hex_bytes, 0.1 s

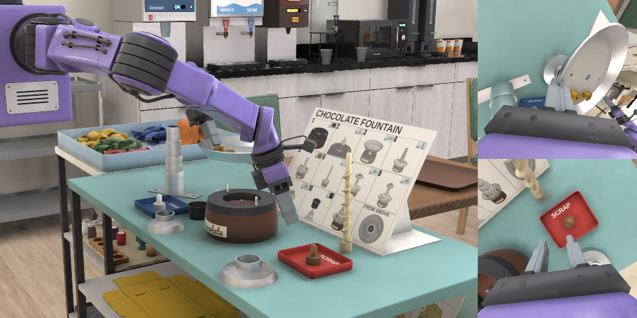R 108 434 1341, 34 94 4, 10 0 -99, 37. L -70 383 1849, 37 84 -39, 58 -54 -61, 3. Base. Camera 537, 0 23 97, 100 0 0

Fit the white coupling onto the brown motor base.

77471B7827FB80180D9C7800800800800800800FFF800800800
